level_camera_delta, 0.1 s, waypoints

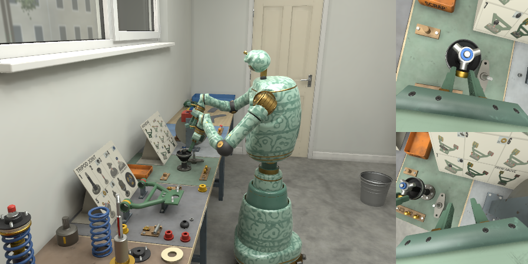R -47 623 2195, -46 87 -17, -34 0 94, 40. L -43 699 1956, -41 91 9, 17 -1 98, 29. Base. Camera 838, 0 29 96, 100 0 0

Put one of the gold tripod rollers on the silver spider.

R500500501 L498499501499500500487 B500500500
